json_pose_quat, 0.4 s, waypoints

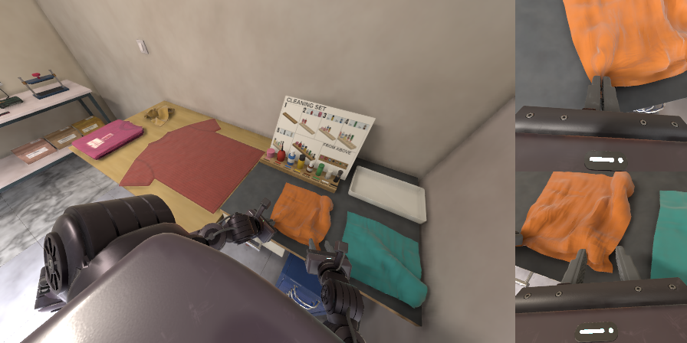R 400 13 52, 68 39 -62, 49 -87 0, 42. L 374 189 23, 65 -11 -76, -17 -99 0, 2. Base. Head 38 48. Camera 114 50 644, 52 41 -75, 62 -79 0
{"right": {"position": [0.400, 0.013, 0.052], "rotation": [0.111, -0.871, -0.229, -0.421], "gripper": 0.042}, "left": {"position": [0.374, 0.189, 0.023], "rotation": [0.029, 0.934, -0.079, 0.348], "gripper": 0.002}, "base": [0.000, 0.000, 0.000], "head": [0.667, 0.841]}

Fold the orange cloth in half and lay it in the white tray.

{"right": {"position": [0.405, 0.028, 0.032], "rotation": [0.111, -0.870, -0.229, -0.422]}, "left": {"gripper": 0.003}}
